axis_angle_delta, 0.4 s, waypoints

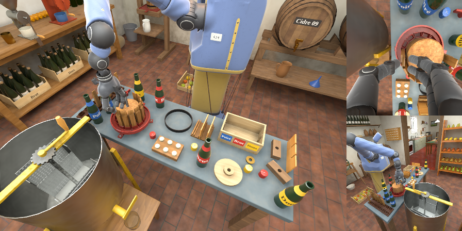R 673 -524 207, -1 1 -100, -96 28 1, 19, tips 0 -21 177, 15 20 178, -15 20 178. Base. Camera 1216 -144 824, -65 -10 -75, -17 99 1

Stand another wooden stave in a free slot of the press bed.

position: -3.0 -1.7 8.2; rotation: -0.04 0.06 -1.00 7.4; gripper: 1.9; thumb: 0.0 0.0 0.0; index: 0.0 0.0 0.0; middle: 0.0 -0.1 0.0
base: 0.0 0.0 0.0
